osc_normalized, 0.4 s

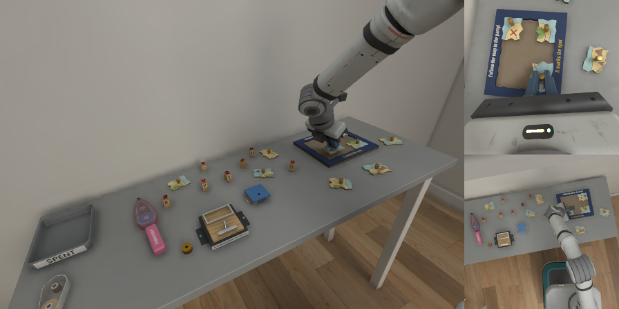R 645 52 53, 18 -54 -82, -95 -32 0, 11. Camera 84 527 465, 83 -19 -53, -28 -96 -9

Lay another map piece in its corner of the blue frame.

[0.002, 0.004, -0.079, 0.000, 0.000, 0.000, 0.99]
